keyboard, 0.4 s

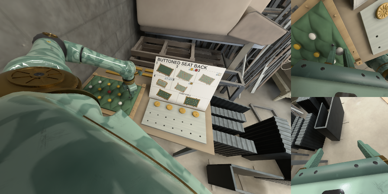R 398 823 -380, 71 68 22, 10 21 -97, 110. L -94 528 404, 0 100 0, 49 0 -87, 23. Base. Head 43 54. Camera 1479, 0 81 58, 100 0 0

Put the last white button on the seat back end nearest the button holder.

L> a20 w13 x23
